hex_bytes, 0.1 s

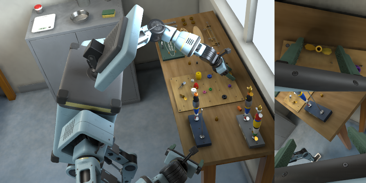R 36 1055 695, 28 60 75, 82 26 -51, 110. L 345 1241 1325, 63 78 2, 4 0 -100, 68. Base. Camera 2126, -11 70 71, 99 15 0

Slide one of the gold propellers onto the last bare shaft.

8008008008008008000007FD7FB7FE800800800617800800800
